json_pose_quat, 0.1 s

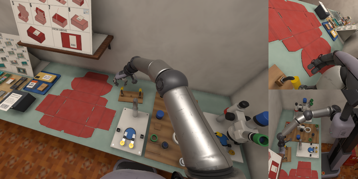R 568 128 115, 0 0 -100, 3 100 0, 34, tips 12 16 104, 20 62 106, 6 62 106, -9 34 55. Base. Camera 125 6 683, 59 5 -81, 8 -100 0
{"arm": {"position": [0.568, 0.128, 0.115], "rotation": [0.001, -0.015, -1.000, -0.001], "gripper": 0.034, "thumb": [0.012, 0.016, 0.104], "index": [0.020, 0.062, 0.106], "middle": [0.006, 0.062, 0.106], "ring": [-0.009, 0.034, 0.055]}, "base": [0.000, 0.000, 0.000]}

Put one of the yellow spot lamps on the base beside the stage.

{"arm": {"position": [0.570, 0.128, 0.101], "thumb": [0.012, 0.015, 0.104], "middle": [0.006, 0.063, 0.106]}}
